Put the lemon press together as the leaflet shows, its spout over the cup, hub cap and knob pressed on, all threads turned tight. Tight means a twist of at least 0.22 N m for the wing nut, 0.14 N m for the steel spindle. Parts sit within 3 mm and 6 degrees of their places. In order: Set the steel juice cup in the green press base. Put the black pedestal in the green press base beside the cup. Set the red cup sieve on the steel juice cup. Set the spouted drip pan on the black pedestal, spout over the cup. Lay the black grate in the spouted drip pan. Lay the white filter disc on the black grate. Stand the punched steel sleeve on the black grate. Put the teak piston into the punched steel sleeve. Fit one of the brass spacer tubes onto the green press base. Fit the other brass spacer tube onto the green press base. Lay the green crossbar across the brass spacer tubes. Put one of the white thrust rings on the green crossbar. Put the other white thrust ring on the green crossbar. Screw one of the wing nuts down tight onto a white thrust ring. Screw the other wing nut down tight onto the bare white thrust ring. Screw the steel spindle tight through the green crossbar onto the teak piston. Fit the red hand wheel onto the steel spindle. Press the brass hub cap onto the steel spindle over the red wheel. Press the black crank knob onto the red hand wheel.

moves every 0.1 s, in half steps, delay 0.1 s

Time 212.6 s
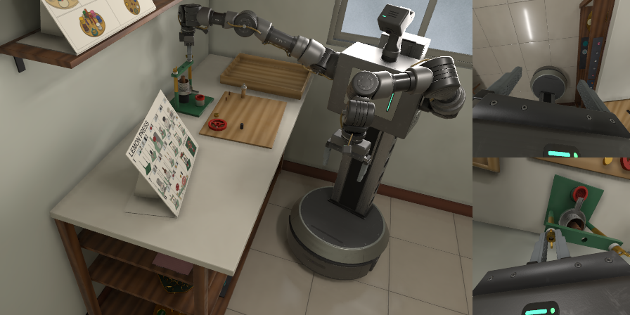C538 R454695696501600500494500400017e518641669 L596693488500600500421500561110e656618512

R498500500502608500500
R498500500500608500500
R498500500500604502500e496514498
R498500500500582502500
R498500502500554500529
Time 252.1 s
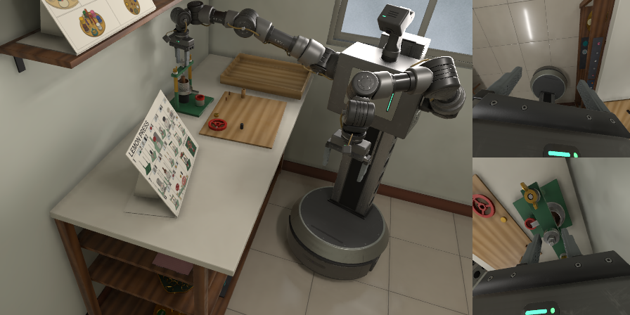C538 R447695678500600500410500544040e519642673 L596693488500600500421500561110e656618512

R502498498500388500500
R502498500500412500500
R500498500500442500460
R500500500500470500500
R500500500500492500500
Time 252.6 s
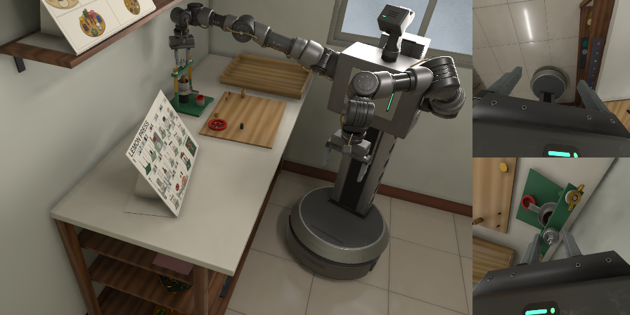C538 R447695679500600500408500460037e518648675 L596693488500600500421500561110e656618512

R500500500500540500500
R500500500500586500500
R500500500500612500500
R500500498500620500500
R502500498500618500500e505472490
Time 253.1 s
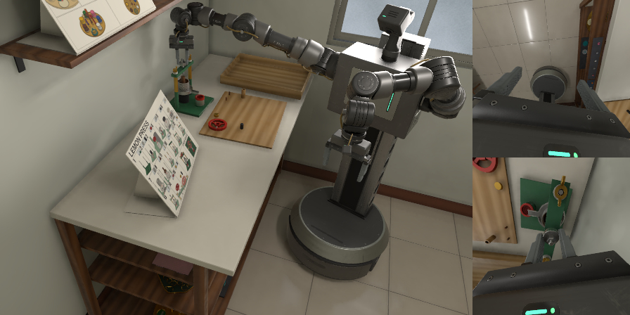C538 R447695679500600500400500505029e518645674 L596693488500600500421500561110e656618512

R502500498500618500500
R502500500500620500500
R502500500500618500500
R502500500500618500500
R502500498500618500500
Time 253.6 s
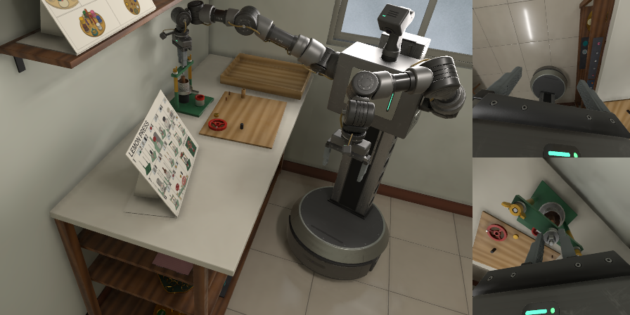C538 R447695679500600500454500589029e520636671 L596693488500600500421500561110e656618512

R502500498500618498500
R502500498500618498500
R502500498500620500500
R502500498500618500500
R502500498500618500500
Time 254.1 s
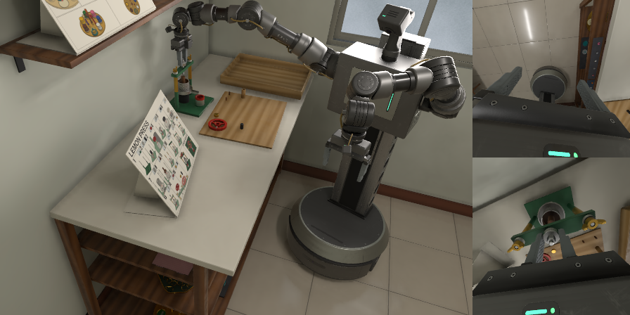C538 R447695679500600500562500578029e523629666 L596693488500600500421500561110e656618512

R502500498500618500500
R502500498500618498500
R502500498500620500500
R502500498500620500500
R500500498500618500500
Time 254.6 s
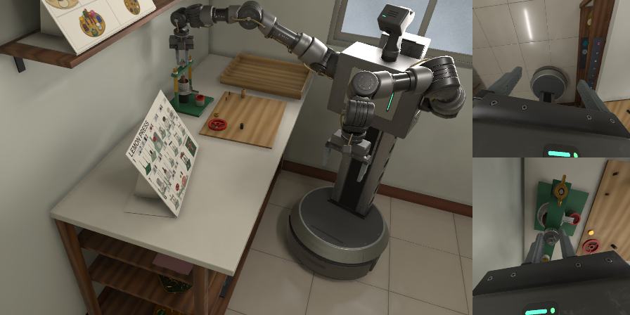C538 R447695679500600500600500497029e522629664 L596693488500600500421500561110e656618512

R500500498498616500500
R500500498498616500500
R500500498500618500500e487524489
R500500498500618500500
R500500498500620500500
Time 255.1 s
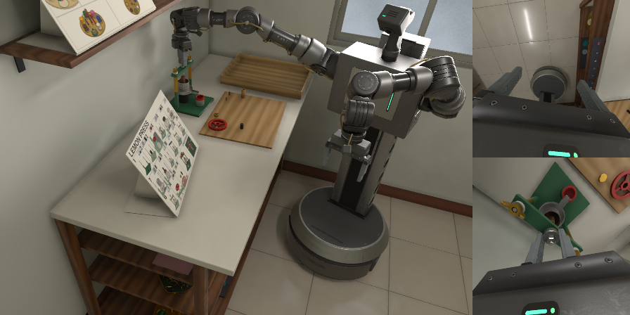C538 R447695679500600500538500408029e519635661 L596693488500600500421500561110e656618512

R500500498500618500500
R500500498500618500500
R500500498500612500500
R500500498500586500500
R500500500500556500511
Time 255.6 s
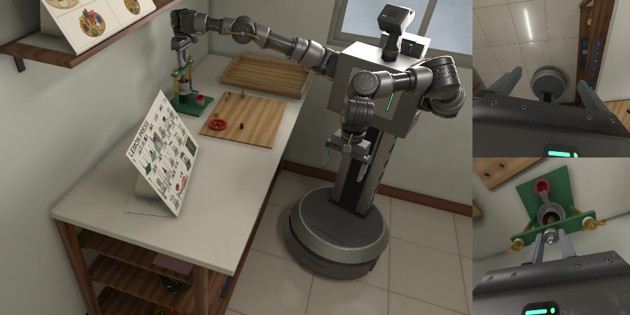C538 R447696679500600500449500414029e516644658 L596693488500600500421500561110e656618512

R500500500500532500500
R500500500500516500500
R500500500500506500500
hold
R502500500
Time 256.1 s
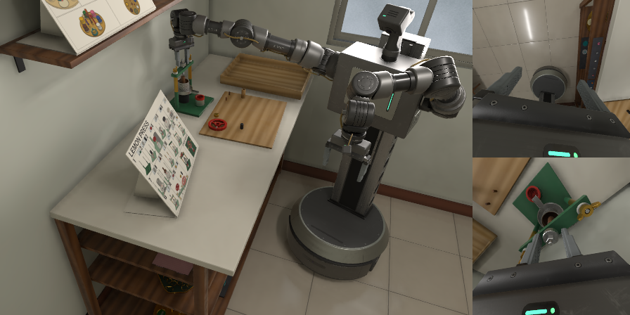C538 R447696678500600500426500433040e515647658 L596693488500600500421500561110e656618512

hold
hold
hold
hold
R500500500500454500500
R500500500500408500500
